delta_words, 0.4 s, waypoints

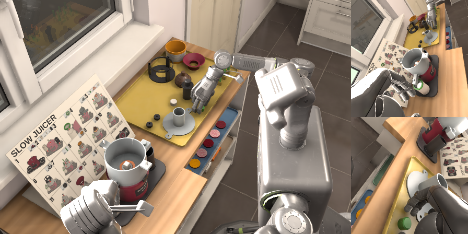R 114 1135 1095, -11 99 9, -62 0 -79, 36, tips 15 22 124, 23 73 125, 6 73 124, -10 41 66, -21 39 59. L -145 804 430, 0 100 0, 7 0 -100, 30, tips 15 -25 124, 24 -69 125, 6 -69 125, -10 -40 66, -21 -39 60. Base. Camera 1957, 0 74 68, 100 0 0

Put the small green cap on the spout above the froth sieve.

R down 1 tipaway 0 open 2t500498500i501501500m500501501r500499500l500500501 L right 0 open 1t500500500i500500500m501500500r500500501l500500500 B500500500
